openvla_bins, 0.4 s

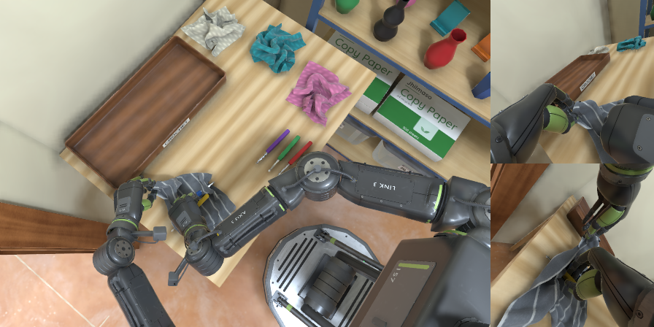R -147 133 911, 14 -3 99, -75 -66 8, 8, tips 16 37 123, 21 61 125, 4 61 125, -13 56 121, -27 58 109. L -241 71 876, 23 -8 97, 27 96 2, 0, tips 16 -44 122, 21 -57 125, 4 -54 124, -12 -52 122, -27 -54 109. Base. Camera 933, 1 -25 -97

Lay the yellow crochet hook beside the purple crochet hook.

129 124 119 136 135 126 0 128 126 129 128 128 128 128 128 128 128 128 128 128 128 128 128 128 128 128 128 128 0 128 128 128 128 128 128 128 128 128 128 128 128 128 128 128 128 128 128
